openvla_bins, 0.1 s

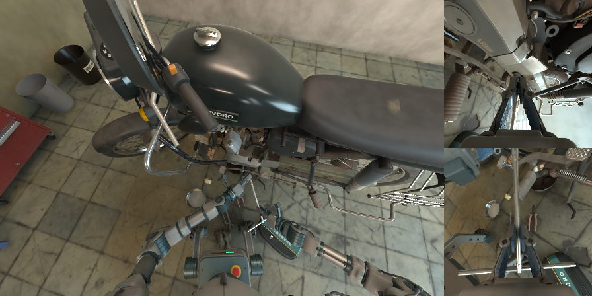R 208 337 818, -51 -18 84, 86 -21 47, 8. L 150 165 834, 72 -52 46, 37 -28 -89, 4. Base. Camera 1230, 0 -36 -93

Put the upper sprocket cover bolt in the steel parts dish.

128 128 128 128 128 128 0 127 125 128 128 128 128 0 128 128 128
